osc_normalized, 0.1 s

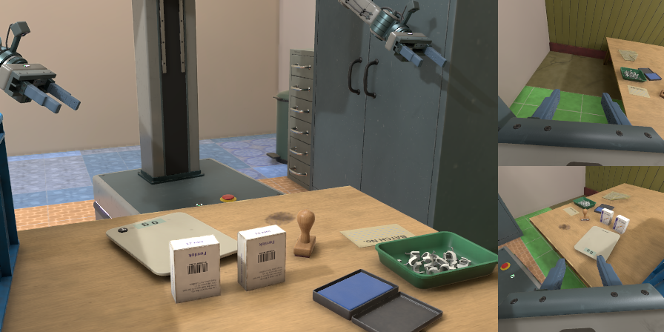R 320 -398 231, 66 57 -49, 68 -73 6, 53. L 472 486 291, 90 -11 -43, -10 -99 4, 70. Camera 1373 -608 390, -82 50 -27, 52 85 0

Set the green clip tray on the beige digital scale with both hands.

[0.078, 0.042, 0.008, 0.009, -0.055, -0.091, 0.67, 0.031, -0.029, 0.004, -0.030, -0.067, -0.068, 0.45]
